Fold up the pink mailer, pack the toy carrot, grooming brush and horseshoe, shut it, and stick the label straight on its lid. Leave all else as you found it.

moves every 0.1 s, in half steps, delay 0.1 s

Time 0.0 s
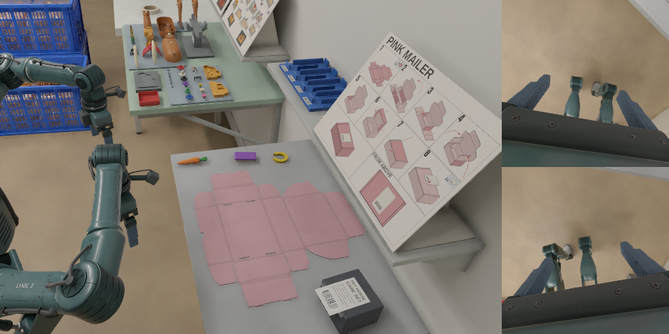C540 R434702428499600500559500419110e442658354 L401698506499600500558501419110e333656533

hold
R500496500 L500496500
R500486500e500486500 L500486500e500486500
R500470500e500470500 L500470500e500470500
R500456500e500458500 L500456500e500458500
R500448500e498454501 L500448500e501454497
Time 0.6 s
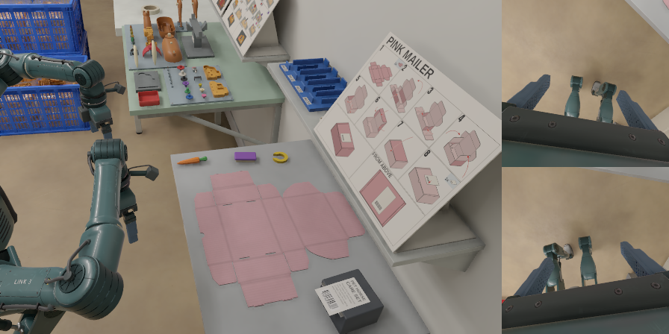C540 R434697428499600500559500419110e442653354 L401692506499600500559501419110e333651533

R500450500e498456501 L500450500e501456497
R500460500e500460500 L500460500e500460500
R500460500e500460500 L500460500e500460500
R500462500e500460500 L500462500e500460500
R500462500e500460500 L500462500e500460500
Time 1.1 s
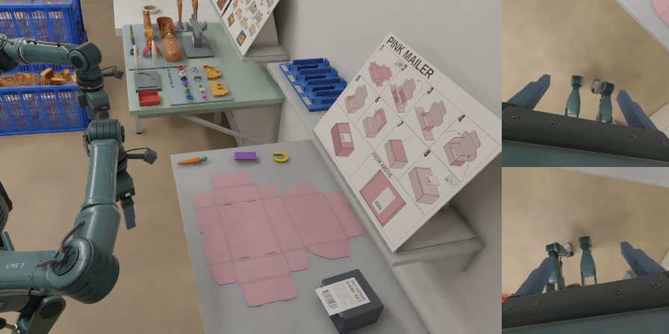C540 R434685428499600500558500419110e442642354 L401681506499600500559501419110e333640533

R500460500e500460500 L500460500e500460500
R500460500e500462500 L500460500e500460500
R500462500e500462500 L500462500e500462500
R500464500e500462500 L500462500e501462502
R500466500e502460499 L500464500e501462502
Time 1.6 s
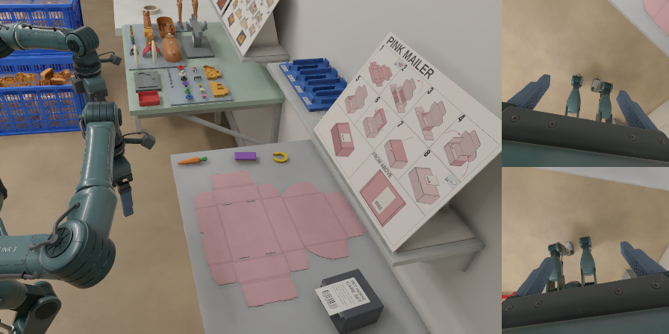C540 R434676428499600500559500419110e442633354 L401671506499600500558501419110e333632533

R500474500e502466499 L500474500e499466503
R500488500
hold
hold
hold
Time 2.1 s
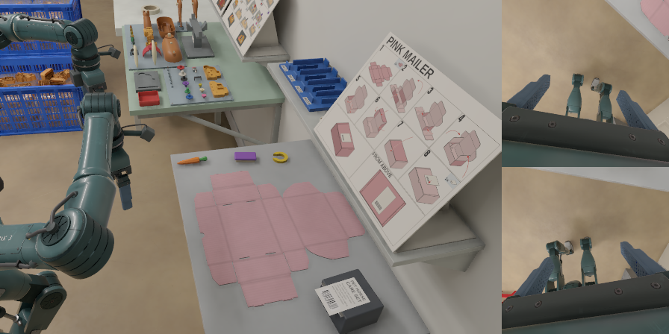C540 R434672428499600500558500419110e442627354 L401667506499600500559501419110e333625533

hold
hold
B507500495
B518499486
B531498476
B543498467
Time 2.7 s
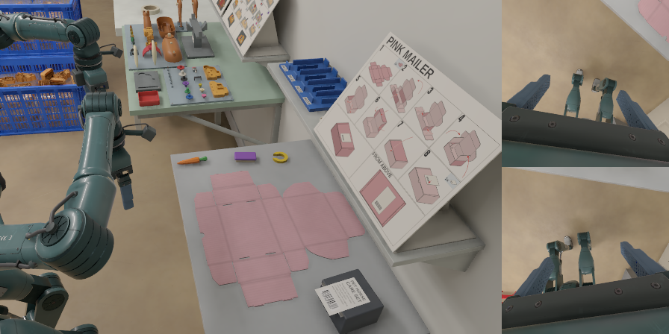C540 R437671428500600500556500417110e446627353 L407667506499600500556501417110e342625536

B553497459
B560496454
B565495450
B566495449
B565496450
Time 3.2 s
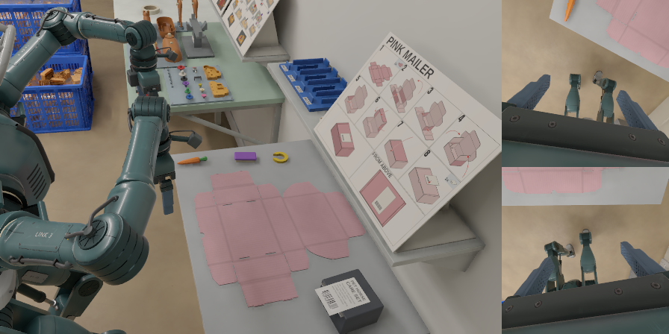C540 R461671426499600500544500410110e458627351 L442667508499600500544501410110e379625546

B561496453
B554496458
B545497465
B534498473
B522499483
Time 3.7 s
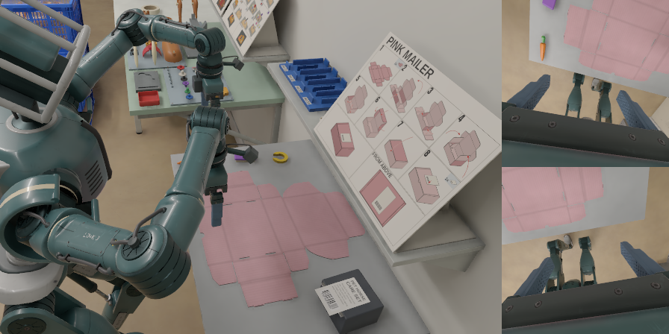C540 R489672420499600500529500404110e472627346 L483667504499600501529501404110e427625552

B509500493
hold
hold
hold
hold
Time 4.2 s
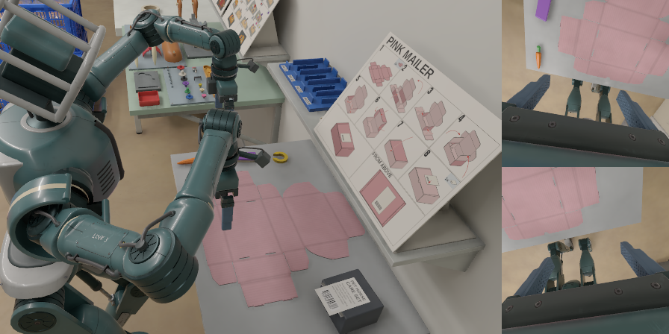C540 R493671418499600500526500403110e475627345 L490667502499600501526501403110e435625552

hold
hold
R525534509500500500460 L514536509499500498460
R551568520503500501460 L530574518497500499460
R566584526503500501460 L538594525497500499460
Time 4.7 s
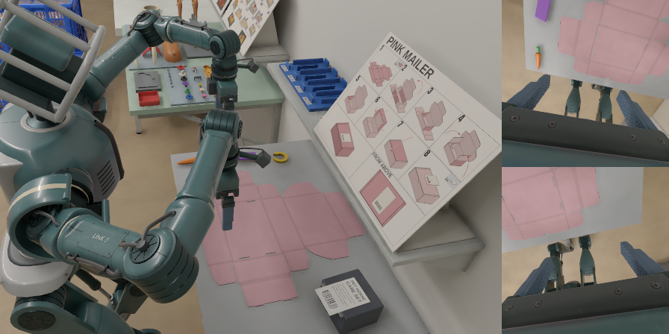C540 R496676419499600500526500403103e478630347 L492672503500600500526500404102e437629553

R564582527503500501460 L537590523497500499460
R561582527504500500460e529528530 L534588521497502499460e512538505
R563584526504502500467e527528531 L534588523496500497500
R565582525e528532535 L536590522
R563582526504500498500e528538535 L534588523497500499500
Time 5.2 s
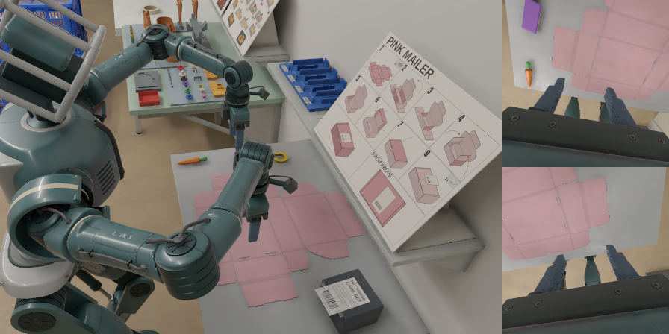C540 R511696425498600503526503403063e484636353 L500693508500600497526497403061e440638554

R563582526e527540538 L534588523497502499500
R564582527504500500500e525540543 L537588523
R566584526e523540549 L537590523498500496500
R565582525504500500500e522544551 L539588522496500497500
R566580526e520550555 L544584520
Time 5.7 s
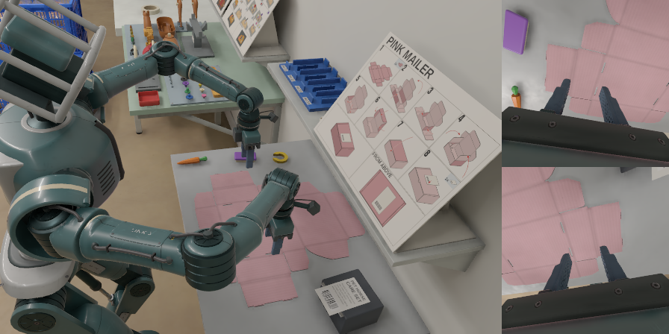C540 R529720432498600505526506404048e493649367 L511719515501600495526494403048e445652552

R568580526 L549582520499500498500
R569580525502502499500 L558578519
R566574522 L558568517
R543546513 L539540509
hold
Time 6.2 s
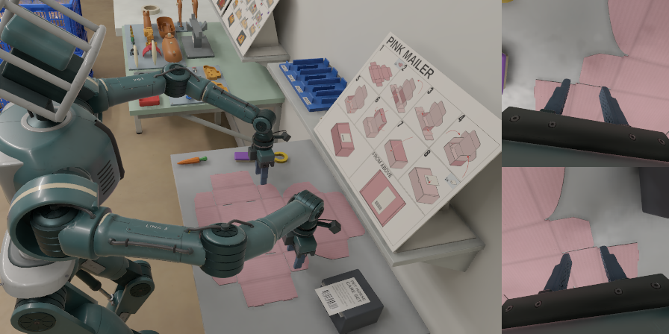C540 R545739437497600507525507403048e496661382 L523738519501600493525493404048e453664543

L502498499
hold
R503504501 L502504499
R503516501 L501516497
R501530502 L502528495
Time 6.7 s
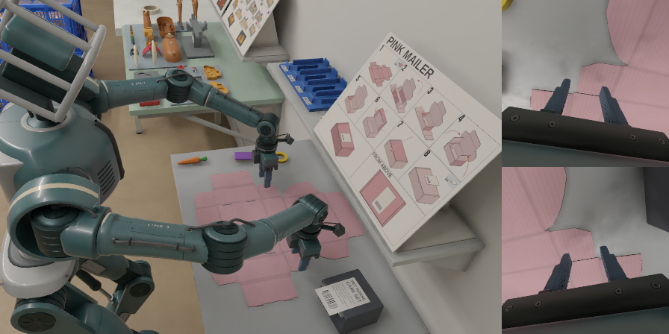C540 R547741438498600507525507403048e496663384 L525740519502600493525493404048e454665540

R499540503500498500500 L502536495
R501538502 L503536494
R500524500 L501524497
L501518497
hold
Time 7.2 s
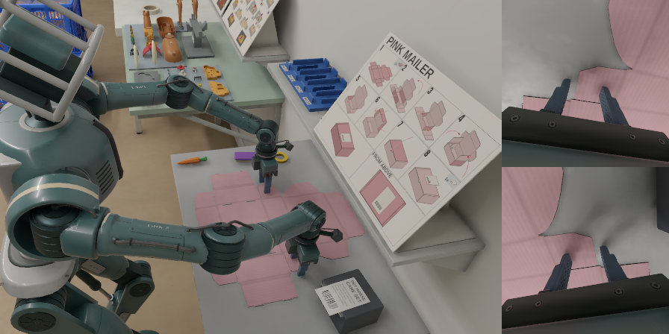C540 R547747438499600507526507404047e495667387 L526745518502600494526494404049e455669538

hold
R497510508 L502510487
R493502517 L504502478
R493490517 L505490475
R494478514 L503478480
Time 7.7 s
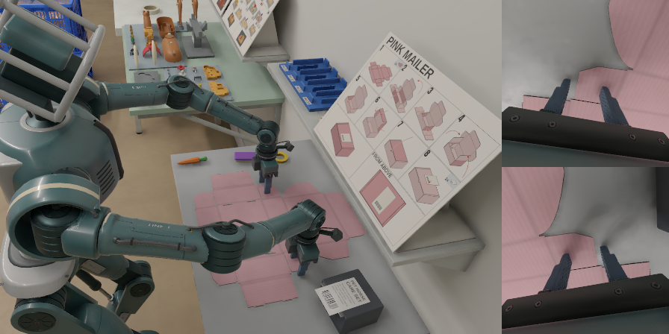C540 R547747439499600505526506404048e496667387 L526745517501600495526495404049e455669537

R498464510 L503464489e500472504
R494460514 L503460485e501470502
R493458522 L507458478
R492460524 L507460474497500499500
R497474511505500502500 L503474489495500498500
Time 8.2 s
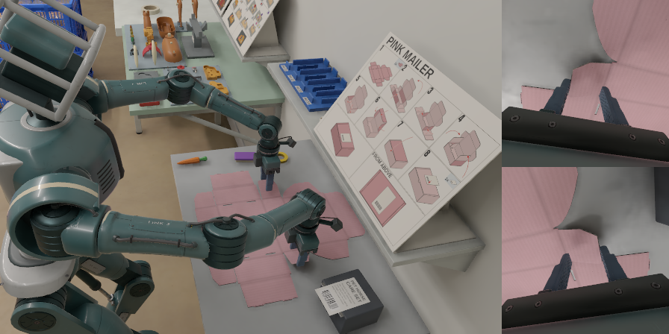C540 R546739442498600506526506404048e496662387 L527738514501600494526494404049e456663537

R503496492508500503500 L497496508492500497500
R508522476511500503500 L493522526489500497500
R508538473511500503500 L492538527489500497500
R505546479 L493546522
R503542492505500502500 L497542508495500498500
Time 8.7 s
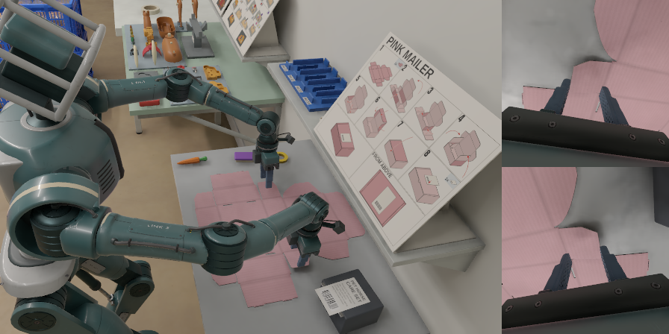C540 R546741439496599513525514404048e495665382 L526740517504599487526486404048e453667542

R498516510515500503500 L504516491486500496500
R494490523525500505500 L507490478476500492500
R492470527531500508500 L507470471468500490500
R492462527537500510500 L507464471463500490500
R488458538541498513500 L511460460459500490500
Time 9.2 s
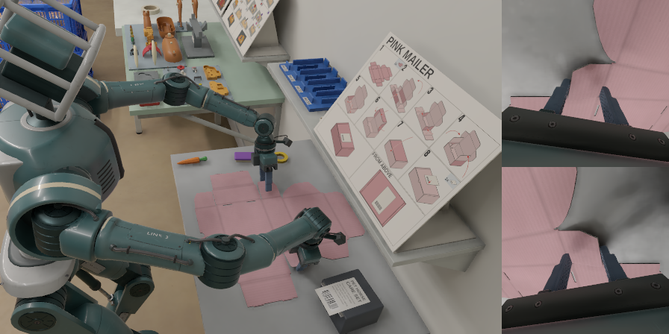C540 R546742441493596528524529407049e495668379 L526741515508596472525471408050e450670544

R489460535540498511500 L510462463460500489500e484512517
R489460540537500510500 L510460463465500489500e491508514
R488464542530500509500e498508496 L512462458470500491500
R486476550518500504500 L515476447482500496500
R484492560507500501500 L518496439
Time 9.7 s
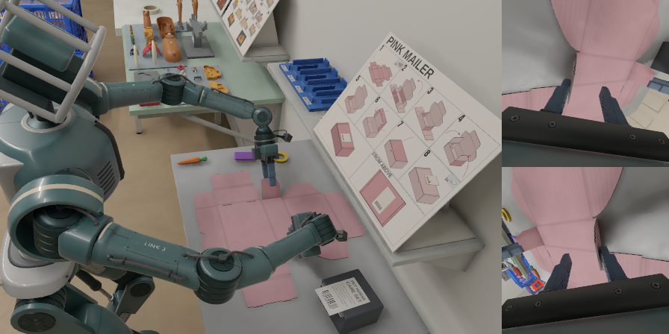C540 R543732451485581557521559422048e493672374 L529730504516581443521441422049e447672548

R481514562 L518514439
R486528555 L515528447
R488538542 L513536459
R493538529 L507538471
R495532516 L504532482499500498500
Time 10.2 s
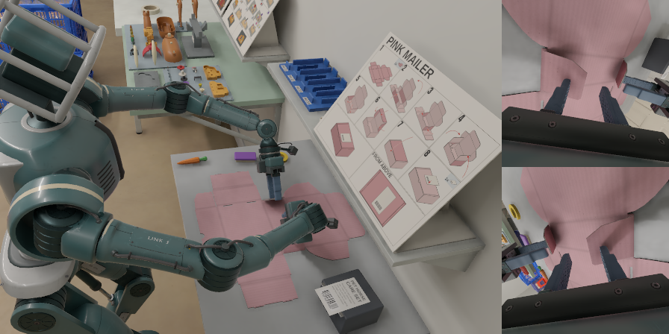C540 R539735466484579560520562424048e494674383 L533734490516579441521439424049e452676540

R497522508 L502524490
R498512505 L501512497
R500500500 L501500502
R503474492496500500500 L498476510504500503500
R507448478493500499500 L493448522508500503500
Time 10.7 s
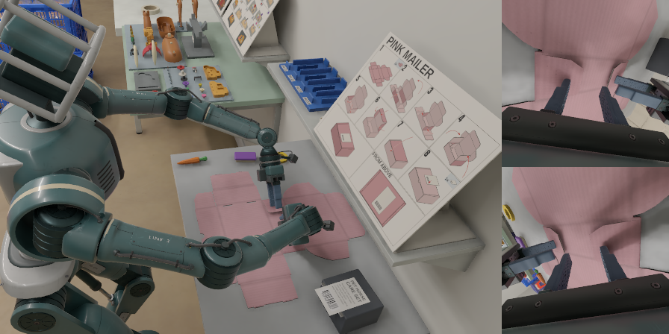C540 R539740468484579560521562424048e494677385 L533738488516579440520438424048e453679537

R510430463 L490430537e490450537
R510432450497500499500 L482432548503500501500
R503446428489500497500 L466446561511500503500
R492462412477500494500e496446437 L447462571522500507500
R482486401471500493500 L433484574527500508500
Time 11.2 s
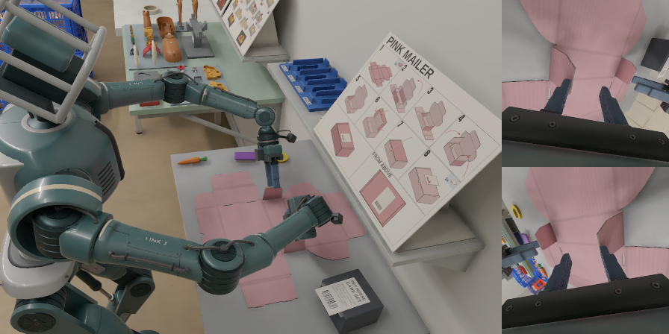C540 R540725457486583555521556420048e494667375 L529724498515583446521444420048e449668547

R477504399469500492500 L428504574530500509500
R474516399469500492500 L425516573531500511500e454468542
R473522401469500492500e482478444 L424522571531500511500
R473534406469500492500e480490454 L426534566530500509500
R471550411469500493500e483500464 L430550560530502509500e462496527
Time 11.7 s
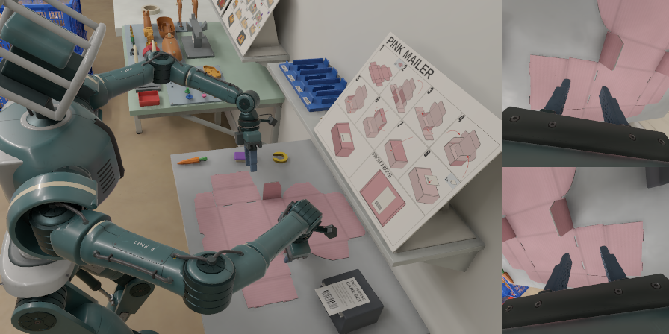C540 R534725431493595530524531408048e490657358 L511724518509595470525469408048e437660560

R473560426471500493500e489498474 L437560547530502509500e479494516
R472570442474500493500 L445568533527500508500
R483550468482500496500 L466548518516500505500
R494518489
hold
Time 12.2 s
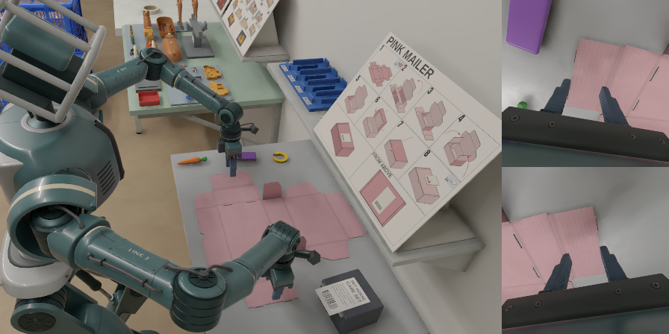C540 R527740414498600507525507404048e487658352 L497738529502600493526493404048e431660564

L500500500
R500504500 L500506500
R503530496 L501530502
R504552495 L500552500
R501542506 L503542492
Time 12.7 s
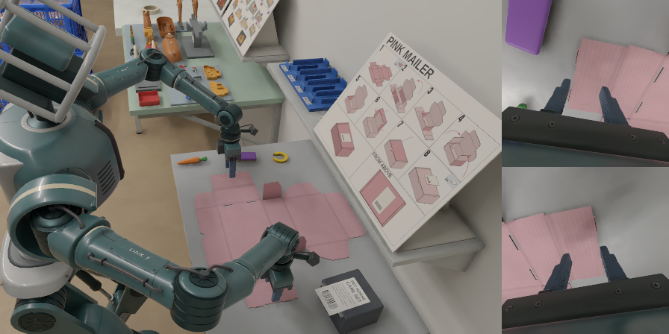C540 R527742413498600507526507404048e487659352 L496741529502600493526493404048e431661564

R496514518 L504514482
R496492518 L504494482
R497480511 L503482485
R496468514 L505468484
R496468514505498502500 L504468486495500498500
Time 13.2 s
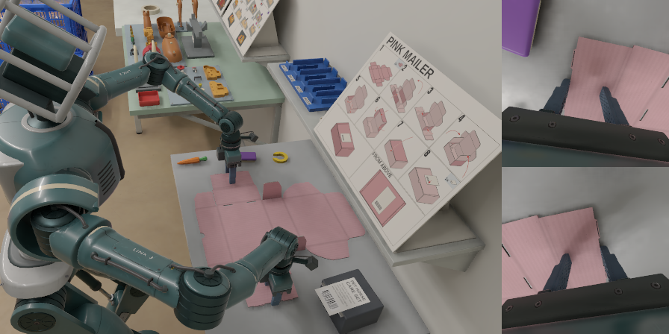C540 R528745414498600505525505403049e488661354 L497744528501600495526495404050e433663563

R501484497508498503500 L499484503490500498500
R505504479511500503500 L495502521489502497500
R506522477 L492520524492500497500
R503528489505500502500 L497530511495500498500e496506502
R498520513 L504522486e508506494
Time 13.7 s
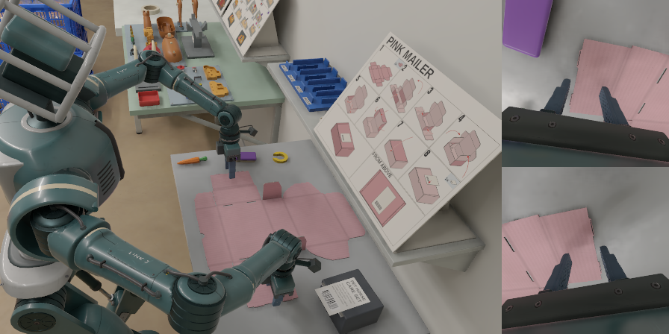C540 R528744411497599510526511404048e486662351 L496743531503599489526489404048e429663565

R492504527 L510502472e515500490
R492484527499500498500 L507486471500500500500
R494472519 L506472481503500501500
R494460523500500500500 L507460474
R496464518497500499500 L506462481
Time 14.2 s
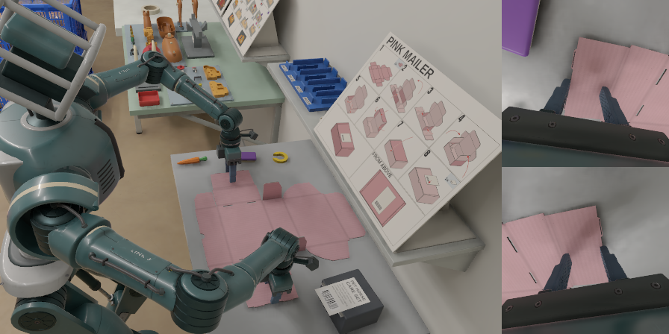C540 R527743416497599511526511404048e487660353 L497742526503599490525490404048e432662563

R495466521 L506466481501500502500
R492468524497500499500 L506468477503500501500
R493472529 L509472470503500501500
R492478531497500499500 L508478469503500501500
R490488532 L510486468
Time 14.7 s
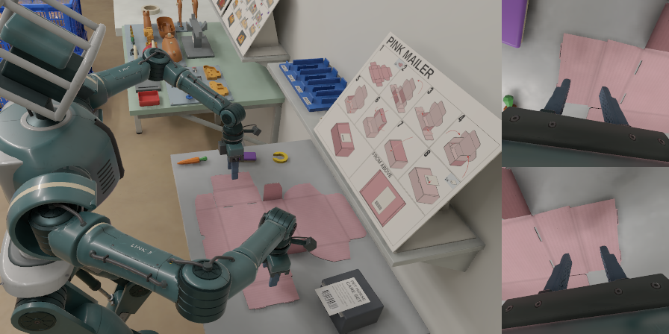C540 R525735422498600508526509404048e489656356 L499733520502600492525492404048e435659562

R489496535497500499500 L510494463503500501500
R490502537 L510502463e527496479
R492504536e510498528 L511506465e525498483
R495504521e507494521 L507504478e515498490
R499500503e501498502 L501500497
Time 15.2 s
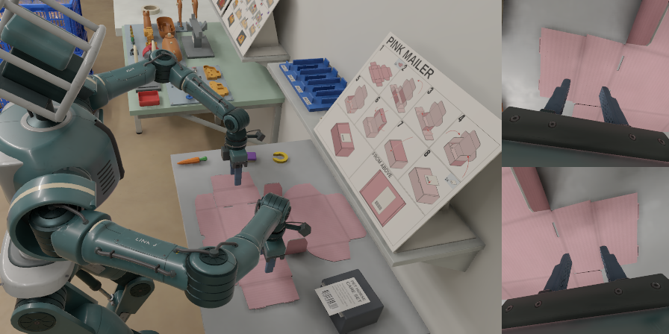C540 R523734431498600507526507404048e492656363 L501732511502600494526493404048e441658557

R506498472 L492498527
R514498445 L485498553
R519508433 L480510565
R513514439 L480514560
R487496455 L466496534
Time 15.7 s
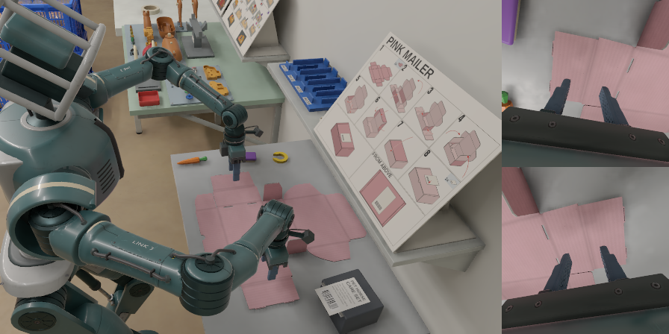C540 R525734423498600507526507404048e489656357 L499732519502600493526493404048e436657561

R457470475 L450470499
R428470497e482476471 L436470464
R413490514 L431490441e482492509
R406506522 L432506430e495498503
R411516524 L439512431e505502497
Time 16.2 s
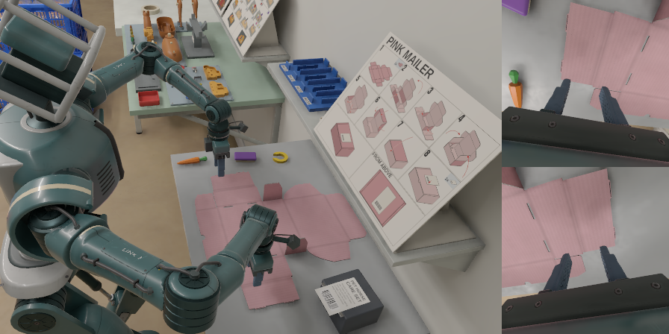C540 R513731418499600507526507404048e484653348 L486729517502600494525493403048e427656566

R437544526 L460542444498500501500e518516491
R469568527 L484570461
R490554516 L499554480
L501520493
R498500501
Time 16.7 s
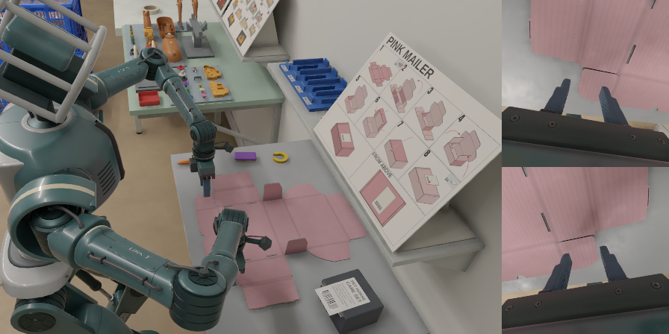C540 R499741424498600507525507404048e487657352 L477740505502600493526493404048e431660564

hold
R506498499 L505496504
R525480487 L517478523
R547462473 L529464543
R570470466 L546472562
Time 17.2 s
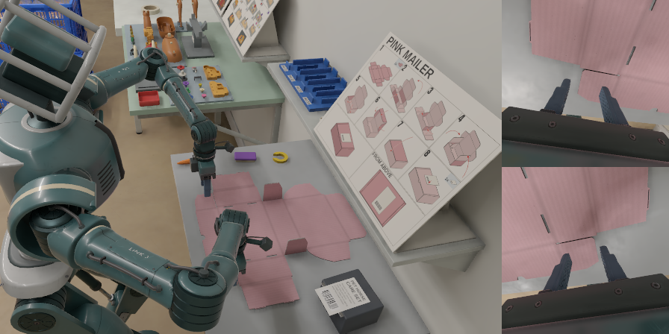C540 R501740423498600507526507404048e486657351 L478738507502600493525493404048e431659564

R583492461 L558492571
R590504462 L564502575
R589508462 L562510571e514500493
R570532470e503510505 L549532558502500499500e519510488
R550554478 L535554540
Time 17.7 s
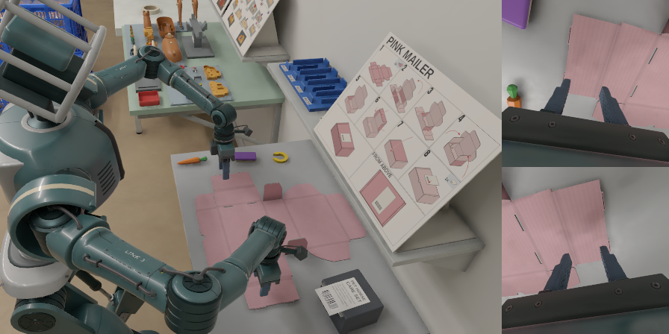C540 R522737414498600507526507404048e485656349 L493736524501600493526492404048e430659565

R527550491 L517550520
R510534497 L505534506
R500522500 L500520500
R498518501 L497518499
R498516501 L498516501
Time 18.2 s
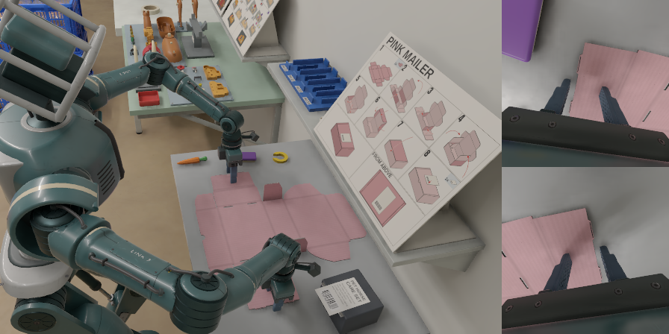C540 R529747411498600507526507404048e487661352 L498745529502600493526493404048e433663563

hold
hold
R497510506 L501510493
R496506514 L503506485
R494504519 L505504479
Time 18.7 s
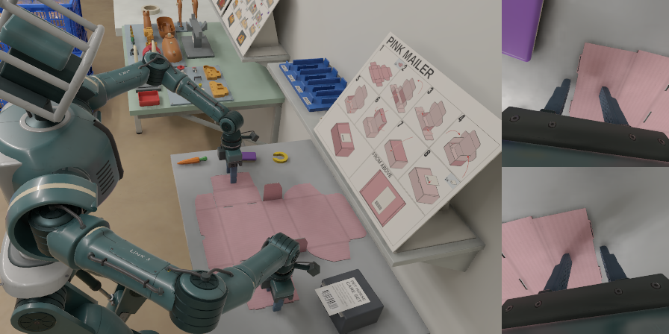C540 R529747411499600505526505403048e487661353 L498745529502600495526494404049e433663562

R491502523 L505502475
R493492517 L504492482
R495482512 L502480487
R498480513 L502480487
hold
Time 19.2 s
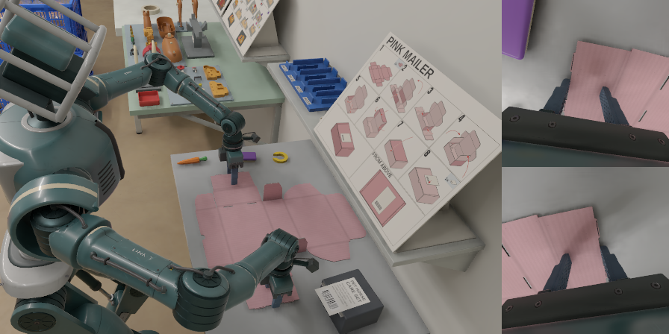C540 R528745413499600505525505403049e488660354 L498744527501600495526495404050e434663562

R497496511
hold
L502496487
R496492514 L502490487
R495484516 L503482485
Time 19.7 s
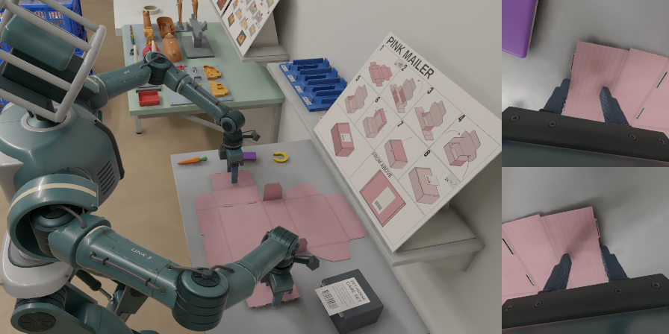C540 R528744413499600505525505403049e488660353 L498743527502600495526495404050e434662562

R494478519 L504478482
R492476520 L505478479
R493478522 L506478477
R494482519505498502500 L505480479
R501496497508498503500 L498496501492500497500
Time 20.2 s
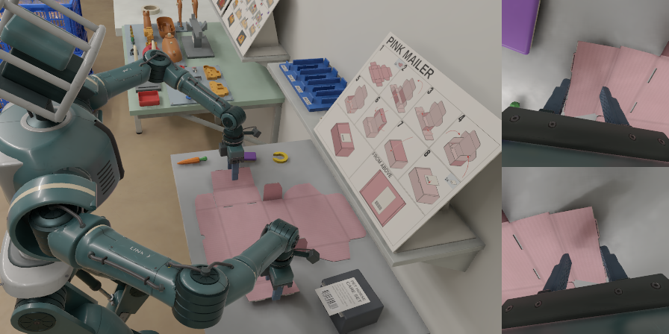C540 R527739415499600505525505403049e488657353 L499737525502600495526495404050e434660562

R507514474511500503500 L492516524489500497500e477504517
R507538471511500503500e489516479 L491540530489500497500
R505552479508500503500e496518493 L493550522492500497500e491510505
R503536492e499512498 L496538509e492520502
hold
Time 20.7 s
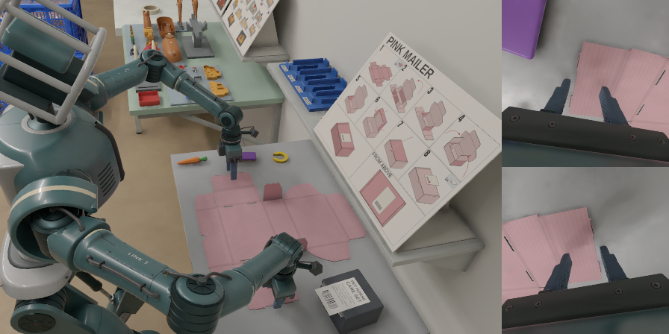C540 R529744410497599511526512404048e486660350 L497743529503599489526488404048e431662564

R500502500
hold
R501504502 L501504497
R498506510495500498500 L503506492505500502500
R498508517491500496500 L505508484511500503500
R494508523495500498500 L508508476
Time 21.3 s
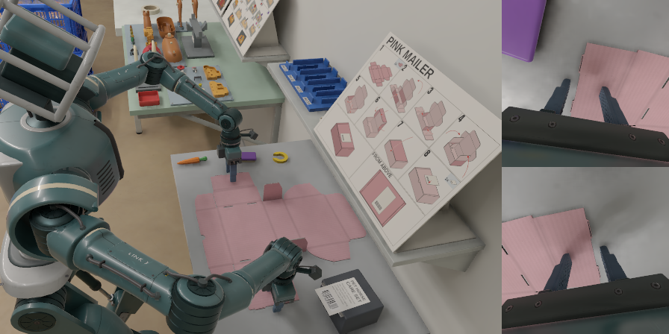C540 R528746411498600509526509404048e487661352 L497745529503600492526491404049e433663563

R494506523 L507506474
R494500519 L504500482
R496494514 L502494487
R495484512 L502484487
R496474514 L503474485
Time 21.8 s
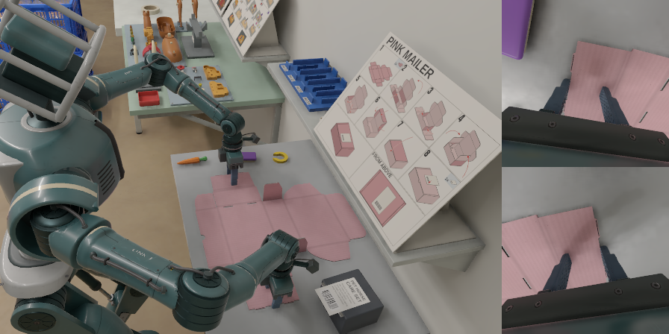C540 R528747413498600506526506403049e488661354 L498745527501600495526495404050e434663562

R495470516 L505470484
R494470519 L506470481
R493470522 L506470477
R492470524503500501500 L507470474
R491472530 L507470471
